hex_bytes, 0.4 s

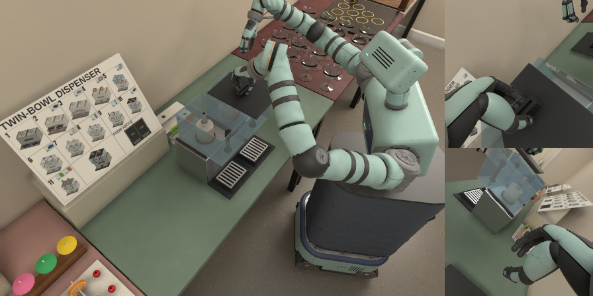R 111 766 1130, 0 100 0, -61 0 -79, 27, tips 12 20 104, 20 59 106, 5 59 105. L 71 677 775, 0 100 0, 79 0 -61, 13, tips 13 -25 104, 20 -51 105, 6 -51 105. Base. Camera 1807, 1 78 62, 100 -1 0

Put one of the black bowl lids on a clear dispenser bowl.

8018047FF800800800AA88008008008008008008008008003777D7833800800800FFF800800800800800800800800800800800800
